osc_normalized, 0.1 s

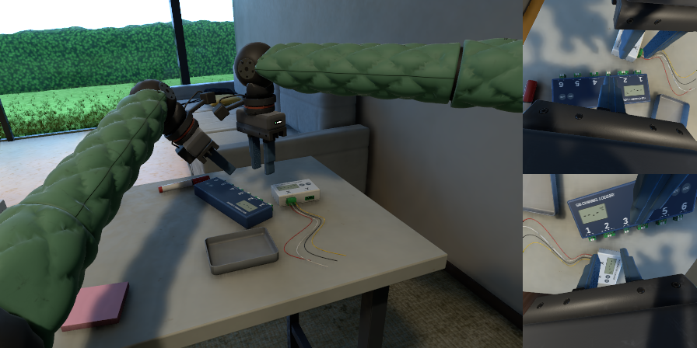R 1001 107 99, 0 0 -100, 93 36 0, 35. L 1028 178 96, 7 -64 -77, -99 -10 0, 0. Camera 356 304 372, 88 -26 -40, -31 -95 -5

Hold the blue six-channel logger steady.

[0.000, 0.000, 0.000, 0.000, 0.000, 0.000, 0.37, -0.001, -0.003, -0.002, 0.000, 0.000, 0.000, 1.00]
